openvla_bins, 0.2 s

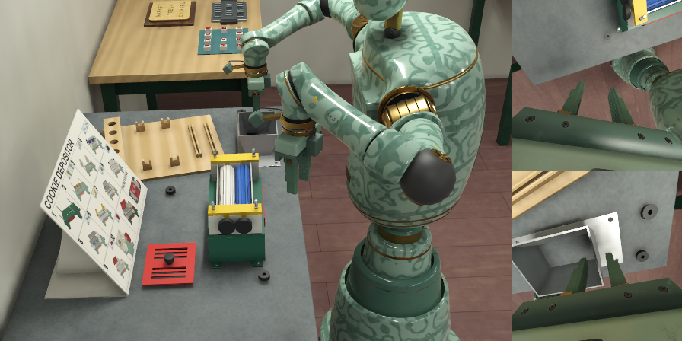R 3 -189 2150, 3 83 55, -3 -55 83, 32. L 85 21 1397, 3 83 55, 50 -49 72, 42. Base. Camera 1125, -2 -83 -56

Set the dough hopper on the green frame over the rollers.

128 141 137 128 128 128 73 128 128 128 128 128 128 98 128 128 128
